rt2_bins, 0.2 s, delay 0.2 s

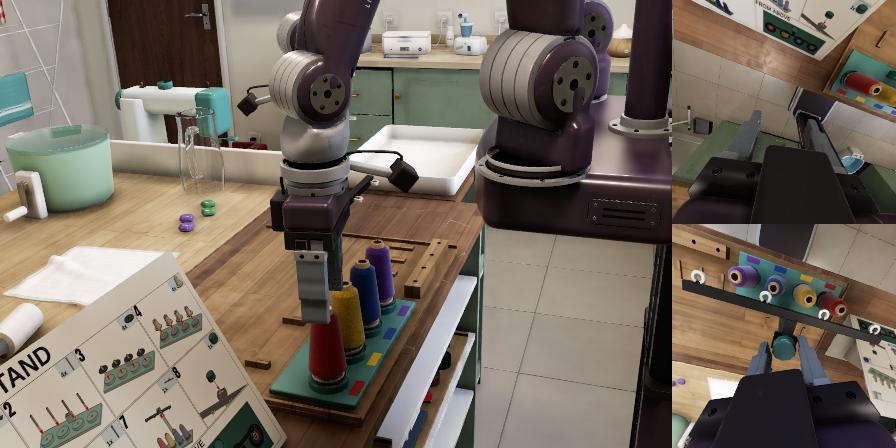R 391 94 280, 0 -1 -100, -46 89 -1, 39. L 246 411 281, 0 -1 -100, 18 -98 1, 62. Base. Camera -40 1059 650, 35 -86 -38, -93 -36 -4

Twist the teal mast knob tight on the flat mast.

0 127 128 128 128 128 45 155 128 128 128 128 128 128 86 128 128 128
